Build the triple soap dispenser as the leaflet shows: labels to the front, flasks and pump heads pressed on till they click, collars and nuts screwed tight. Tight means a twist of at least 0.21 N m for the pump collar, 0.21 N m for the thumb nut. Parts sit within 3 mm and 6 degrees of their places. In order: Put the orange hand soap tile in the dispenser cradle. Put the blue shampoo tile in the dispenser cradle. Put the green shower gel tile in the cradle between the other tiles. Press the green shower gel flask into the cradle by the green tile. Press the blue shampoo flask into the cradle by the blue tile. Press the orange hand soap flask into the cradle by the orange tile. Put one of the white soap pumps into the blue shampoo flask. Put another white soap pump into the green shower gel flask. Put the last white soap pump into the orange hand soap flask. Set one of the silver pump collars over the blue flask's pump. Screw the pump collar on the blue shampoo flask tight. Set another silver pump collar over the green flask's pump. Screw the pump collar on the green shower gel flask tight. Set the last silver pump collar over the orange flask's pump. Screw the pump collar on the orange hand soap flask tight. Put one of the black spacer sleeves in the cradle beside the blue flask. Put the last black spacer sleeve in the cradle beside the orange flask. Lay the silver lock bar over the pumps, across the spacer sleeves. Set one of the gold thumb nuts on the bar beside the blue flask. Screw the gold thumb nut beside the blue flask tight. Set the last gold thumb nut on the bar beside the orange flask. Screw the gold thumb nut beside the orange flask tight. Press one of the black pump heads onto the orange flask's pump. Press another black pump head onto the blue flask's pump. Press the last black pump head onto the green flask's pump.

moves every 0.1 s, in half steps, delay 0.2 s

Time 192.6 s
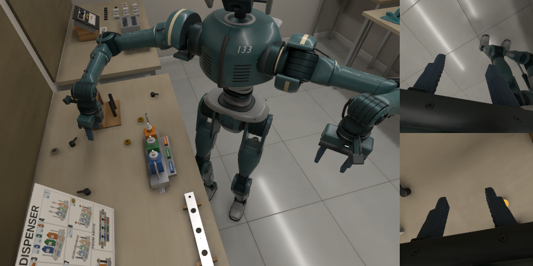C548 R382681411477597500505502600054e403623484 L592647348499600500413500549060e650616389

R365552511502494513500
R368554510501494514500
R376558508501494514500
R390558507501494514500e506524432
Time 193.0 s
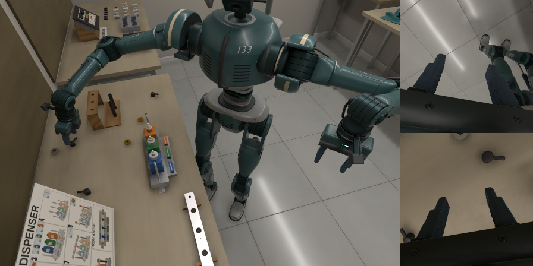C548 R352691413469595500502501600054e404627477 L592647348499600500413500549060e650616389

R424552505499496513500
R453542501499498513500
R480528498
hold
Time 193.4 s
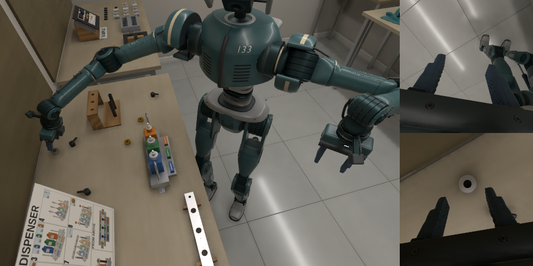C548 R332702416460592499499501600054e405632466 L592647348500600500413500549060e650616389

hold
hold
hold
hold
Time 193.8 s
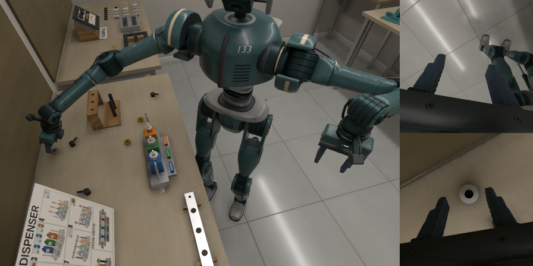C548 R330704415458591499499500600054e406633465 L592647348500600500413500549060e650616389

R501502498
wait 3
R497520501
R492540502
R493548501
